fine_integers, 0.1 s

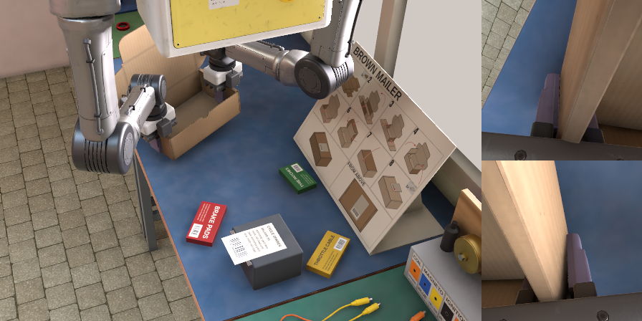R 385 -110 921, 1 -2 -100, 41 -91 2, 13. L 290 97 892, 3 -7 -100, 41 -91 8, 9. Base. Camera -942 334 1916, 71 -26 -66, -35 -94 0
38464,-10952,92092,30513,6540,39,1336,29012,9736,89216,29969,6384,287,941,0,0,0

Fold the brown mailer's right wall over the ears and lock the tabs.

39892,-11617,97292,30716,7426,338,5336,28795,10231,88518,30690,6697,1,0,-10,0,0
